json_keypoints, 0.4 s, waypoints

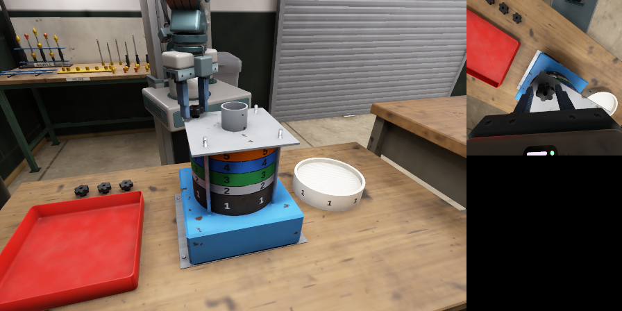R 448 -161 273, 0 -1 -100, -30 95 -1, 45. Base. Camera 943 -386 461, -72 48 -50, 55 83 1
{"arm": {"points": [448.4, -159.6, 392.5, 457.7, -191.5, 272.7, 438.4, -129.6, 272.3]}, "base": [0.0, 0.0, 0.000]}

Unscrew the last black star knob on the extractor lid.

{"arm": {"points": [449.0, -158.6, 392.4, 447.6, -172.4, 272.5, 449.9, -147.6, 272.3]}}
